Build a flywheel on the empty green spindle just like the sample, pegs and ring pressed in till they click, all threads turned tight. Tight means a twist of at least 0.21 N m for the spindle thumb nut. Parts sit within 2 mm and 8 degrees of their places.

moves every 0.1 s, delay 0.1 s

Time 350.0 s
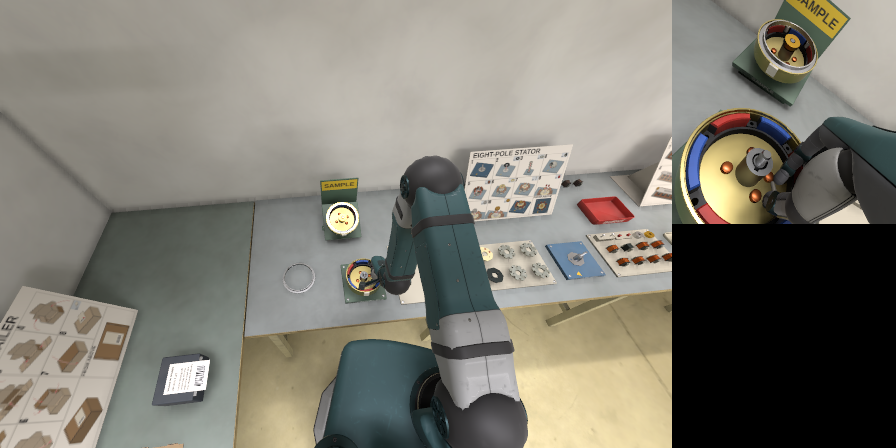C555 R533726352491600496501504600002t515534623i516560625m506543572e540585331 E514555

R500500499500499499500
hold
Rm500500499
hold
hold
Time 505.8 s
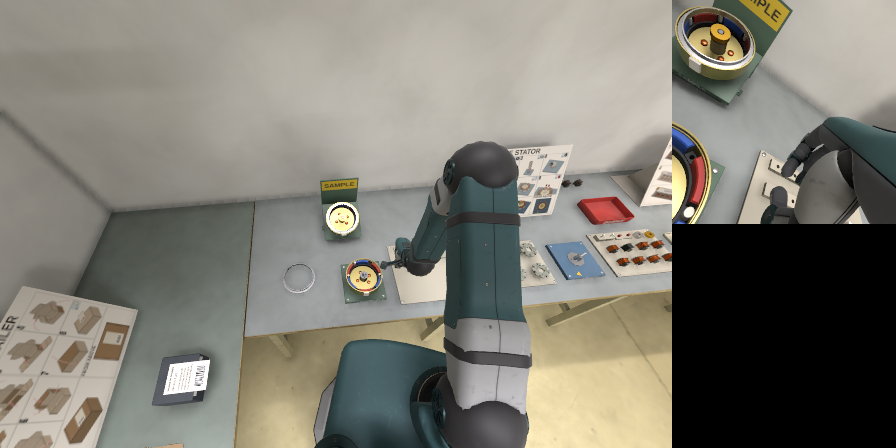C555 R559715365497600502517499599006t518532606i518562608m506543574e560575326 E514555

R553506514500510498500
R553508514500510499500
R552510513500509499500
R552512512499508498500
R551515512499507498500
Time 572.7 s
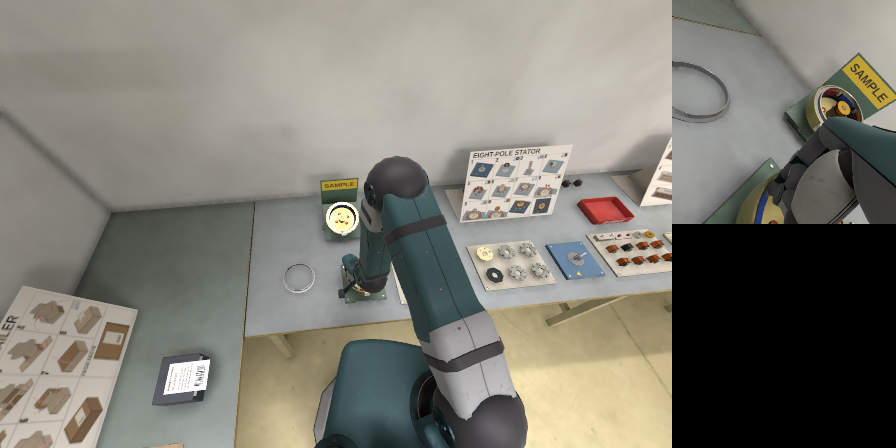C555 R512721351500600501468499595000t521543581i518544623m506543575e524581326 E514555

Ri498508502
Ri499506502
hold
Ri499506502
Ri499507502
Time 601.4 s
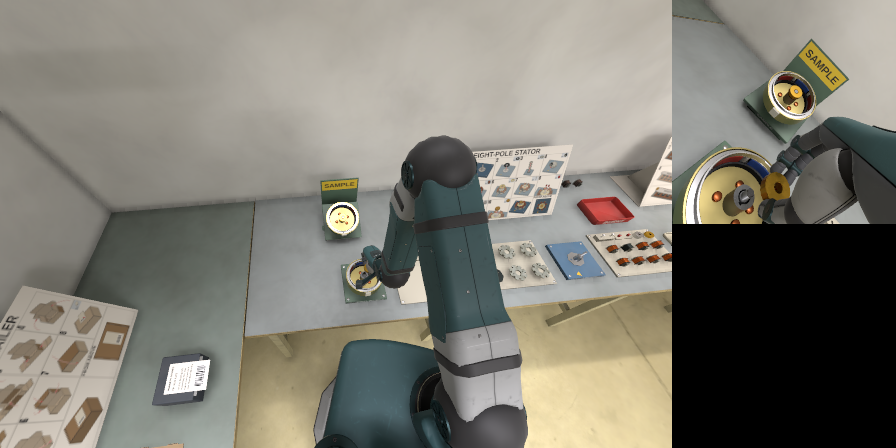C555 R526710352500600503481497598025t515525625i524565625m506565625e536570323 E514555

hold
R498501499
hold
hold
hold
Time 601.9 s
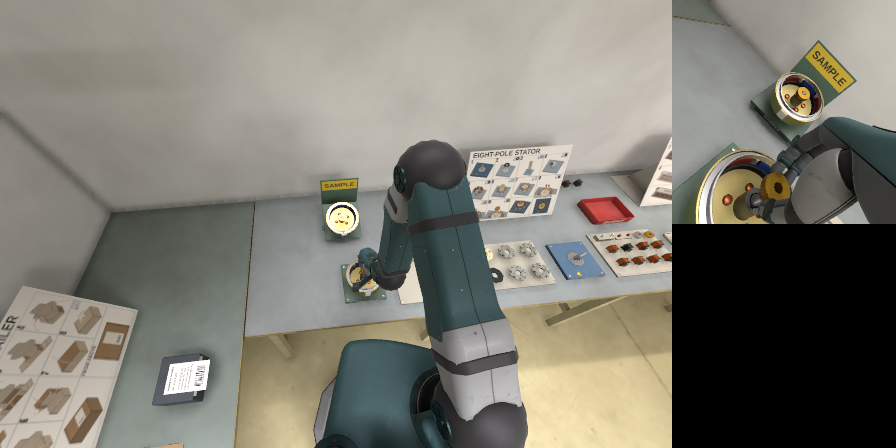C555 R525712352499600503480497598025t515525625i524565625m506565625e534572324 E514555

R500505500499501501500
R501511500498503502500
R501511501
R501509500
R500507500
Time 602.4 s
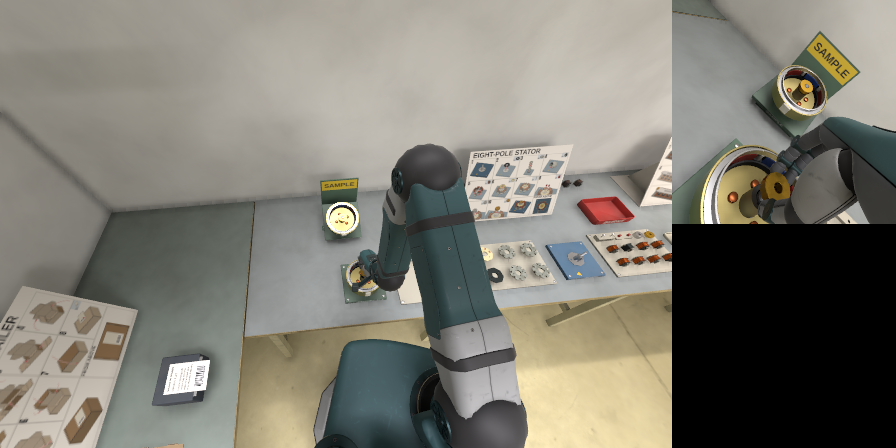C555 R525716352498600501483498599025t515525625i524565625m506565625e534575326 E514555

R500507500
R500505500
hold
hold
R500501500499500500500t500506499i500498500m500498500
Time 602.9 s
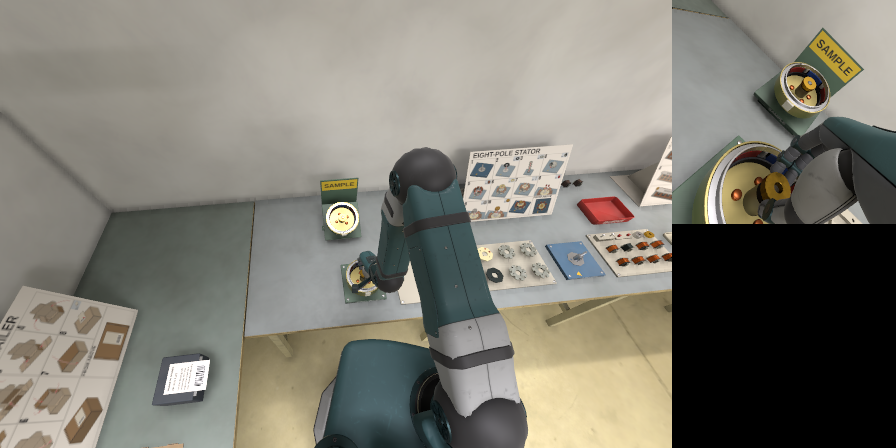C555 R525718352498600502483498599025t515525625i524565625m506565625e534577327 E514555

Rt500499500i500499500m500499500
Rt500498500i500502500m500502500
Rt500496500i500504500m500504500
Rt500492500i500510500m500511500
Ri500509500m500510500
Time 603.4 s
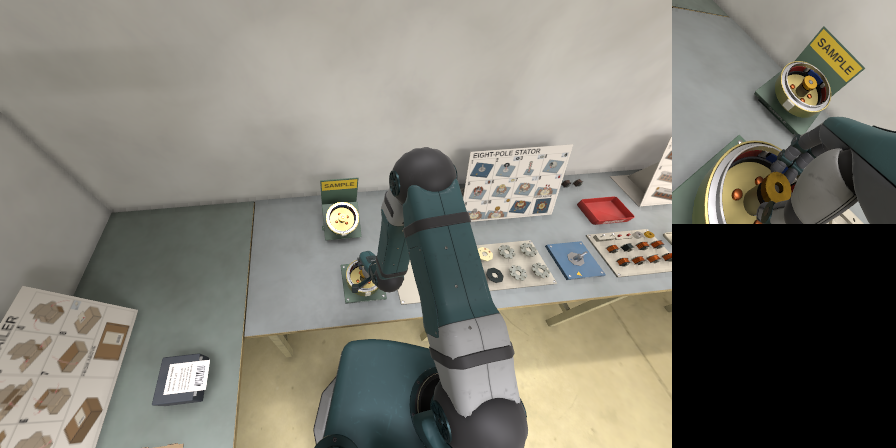C555 R525718352498600501483499599034t515521625i524570625m506570625e534577327 E514555

Rt500496500
hold
hold
hold
R500499500502500500500
R500499501505499500500
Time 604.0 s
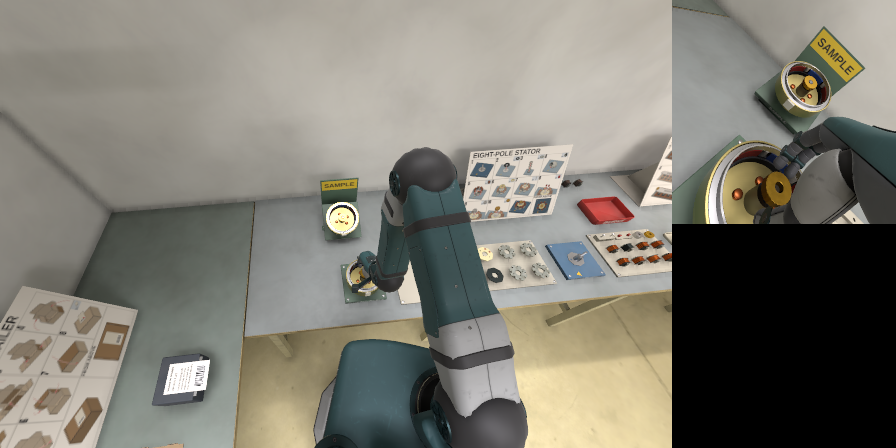C555 R525718352498600502483498599045t515517625i524576625m506577625e534578327 E514555

R500499501508498500500
R500499501511498501500
R498498502510498501500
R494499503506498501500
R489500505503497500500
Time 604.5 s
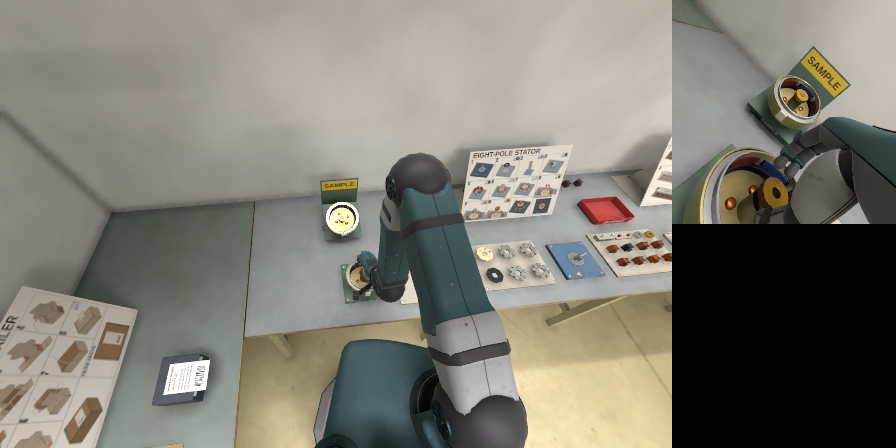C555 R524717354496599516480484597046t515516625i524576625m506577625e533582329 E514555

R486500508501496500500t501502499
R486500512
R490500516t501506499
R496500518t500508499
R503499518500502500500t498508499
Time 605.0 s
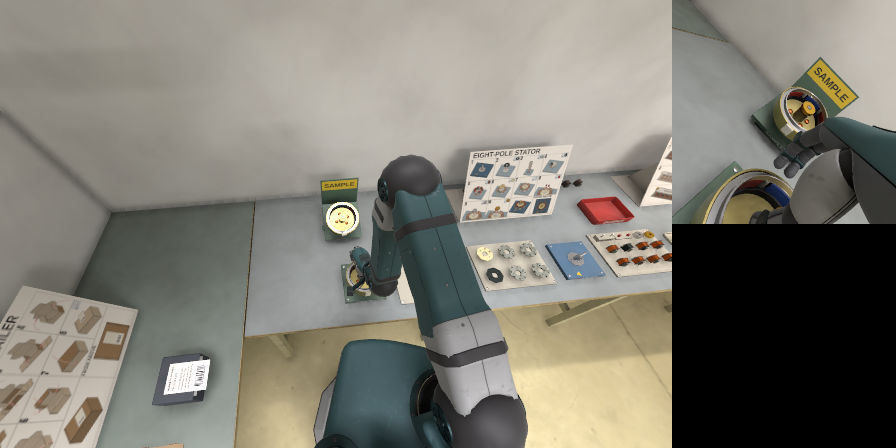C555 R519717360496599517476483596047t519515624i524576625m506577625e530582328 E514555

R510499515500503500500t496507500
R516500510500504500500t494504500
R518500503500504500500
R518500496500504500500t493497500
R515501489500503500500t496494501
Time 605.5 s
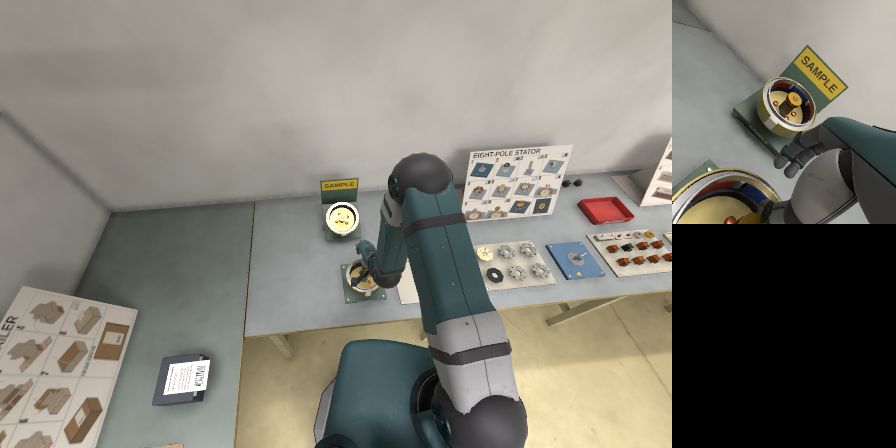C555 R526717364497599517483483597036t515526623i524576625m506577625e535582329 E514555

R510501484t497492501
R504501482t499491501
R497501482500498500500t502491501
R490501485500497500500t504493501
R485500490500496500500t506496500
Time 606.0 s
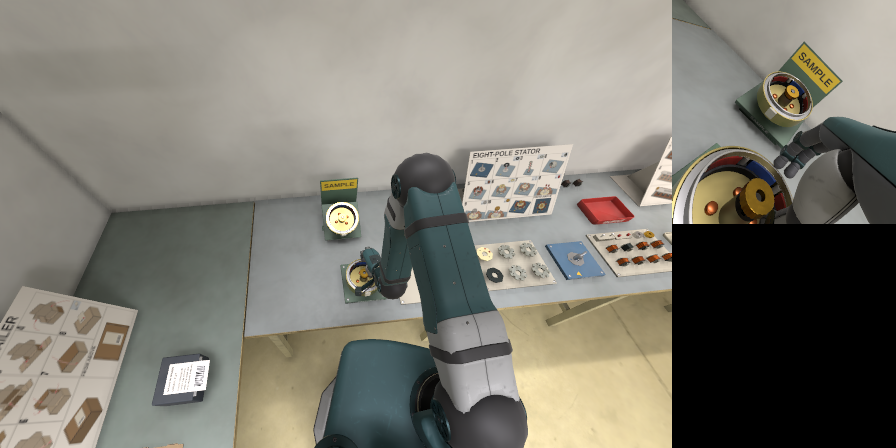C555 R526717356497598517482483597046t509515624i524576625m506577625e535583329 E514555

R483500496500495500500t507498500
R482500503500496500500t506502500
R486500510500497500500t504504500
R490500515t503505500
R497500517500500500500t501506500
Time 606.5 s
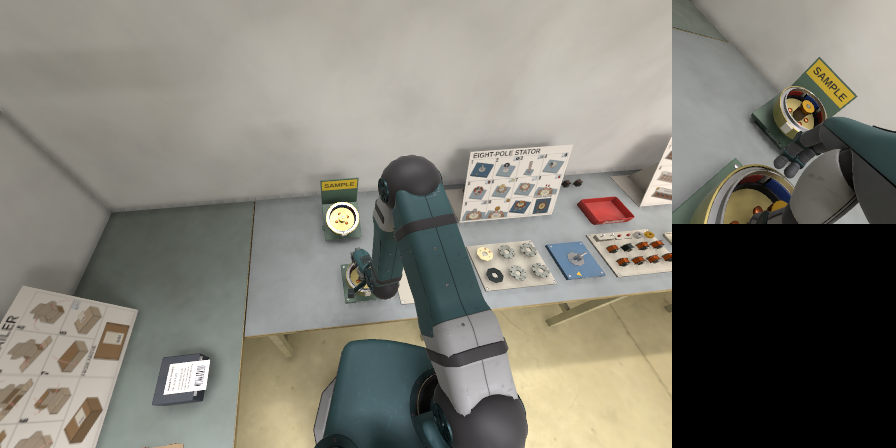C555 R519717358496598517476482595049t519512624i524576625m506577625e530582328 E514555

R503500517500502500500t498506500
R510500514500503500500t496506500
R515500509500504500500t494505500
R518500503500504500500t491502500
R519500495500504500500t491498500
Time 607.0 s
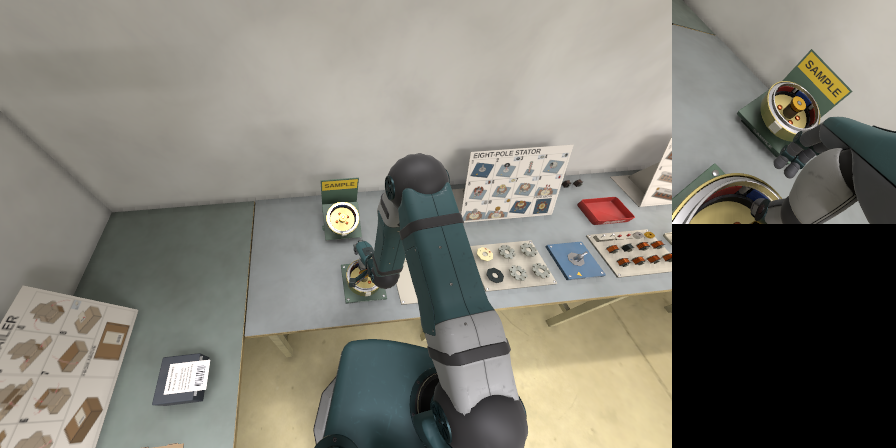C555 R524717364497598517482482597037t519524624i524576625m506577625e535582329 E514555

R515501488500503500500t492494500
R510501484t495492500
R504501482t498491500
R497501482500498500500t501491500
R490501485500497500500
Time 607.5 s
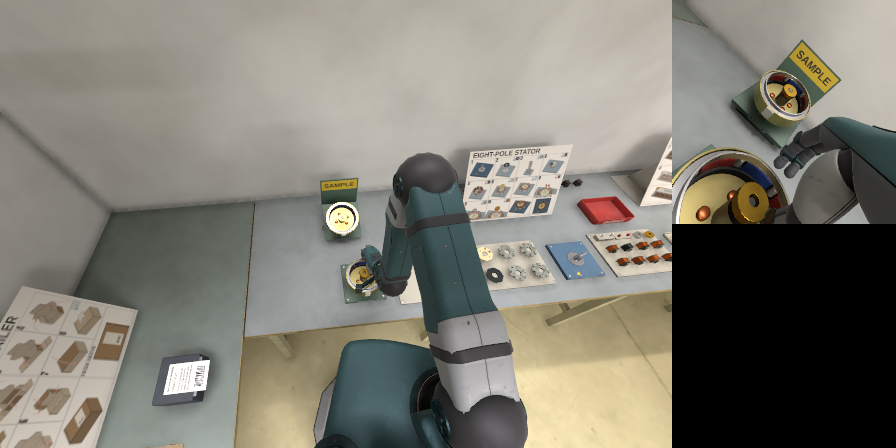C555 R527717357497598517484482597044t509517624i524576625m506577625e536582330 E514555

R485501490500496500500t504496501
R483500496500495500500t506499501
R482500503500496500500t506502501
R486500510500497500500t505504500
R490500515t503506500
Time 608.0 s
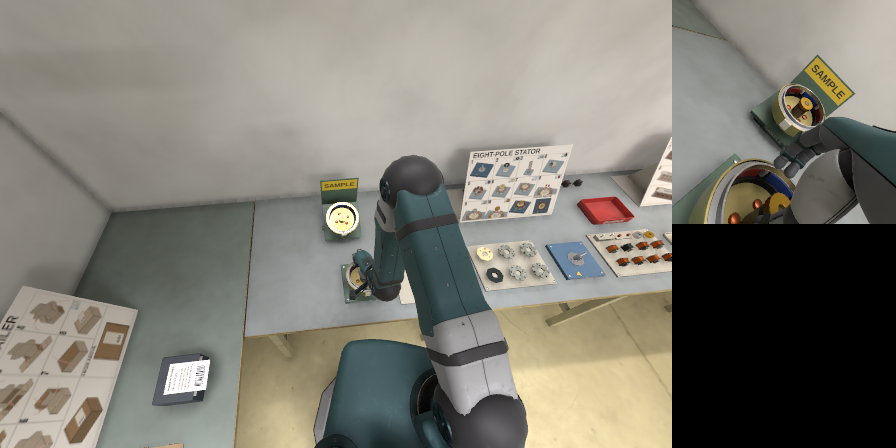C555 R520717356496598517476482596051t516511625i524576625m506577625e530583329 E514555

R496500517500500500500t501507500
R503499517500502500500t499509500
R510499515500503500500t497508499
R516500510500504500500t495506499
R515500505500504500500t492502499
